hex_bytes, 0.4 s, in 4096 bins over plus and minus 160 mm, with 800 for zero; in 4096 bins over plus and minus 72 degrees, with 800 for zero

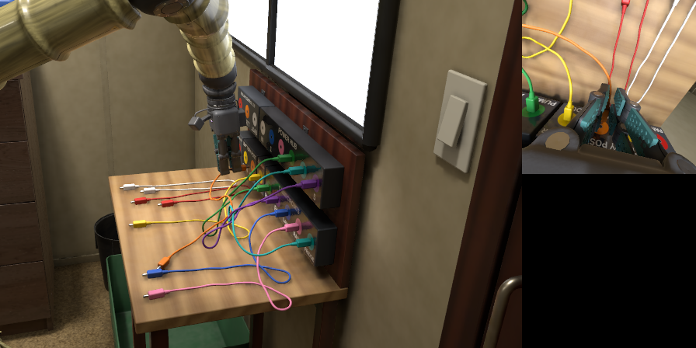R -53 522 1224, 13 99 4, -31 0 95, 12. Camera 1366, 2 41 91, 100 -4 0

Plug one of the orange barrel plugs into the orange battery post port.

7D7803809800800801FFF
